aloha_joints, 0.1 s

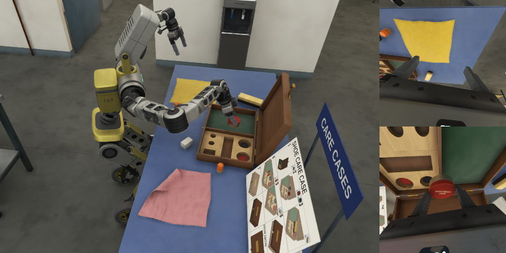R joints 124 60 -115 104 85 -77 57, 514 -325 129, 44 -12 -89, 26 97 0, 61. L joints 135 68 -98 116 114 -91 17, 382 246 230, 31 -22 -92, 57 82 0, 110. Torso joints 280. Base. Camera 0 -1316 1037, 21 72 -66, 97 -25 3
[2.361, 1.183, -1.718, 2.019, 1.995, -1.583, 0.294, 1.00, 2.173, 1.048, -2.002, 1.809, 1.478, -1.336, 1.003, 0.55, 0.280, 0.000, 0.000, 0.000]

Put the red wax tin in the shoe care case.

[2.361, 1.185, -1.717, 2.020, 1.994, -1.582, 0.293, 1.00, 2.172, 1.046, -2.002, 1.808, 1.477, -1.337, 1.004, 0.46, 0.280, 0.000, 0.000, -0.093]
